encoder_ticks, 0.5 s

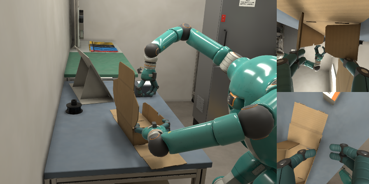R joints 141 74 -112 105 -70 69 13, 525 -217 103, 7 4 -100, -78 -62 -8, 31, tips 0 -25 130, 12 23 131, -12 23 131. L joints 100 74 -96 88 14 56 -24, 540 112 93, -2 -99 -15, 100 -1 -9, 91, tips 0 54 146, 12 -54 146, -12 -54 147. Torso joints 371. Base. Camera 696 1137 566, -9 -95 -31, -100 8 5
3654,2890,771,3240,1253,2837,2194,31,0,-25,130,12,23,131,-12,23,131,3190,2892,959,3046,2209,2688,1776,91,0,54,146,12,-54,146,-12,-54,147,371,0,0,2048

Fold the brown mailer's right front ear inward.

3650,2784,737,3179,1287,2818,2468,32,0,-26,130,12,24,131,-12,23,130,3187,2886,954,3038,2209,2692,1784,92,0,55,145,12,-53,146,-12,-54,146,370,0,0,2048
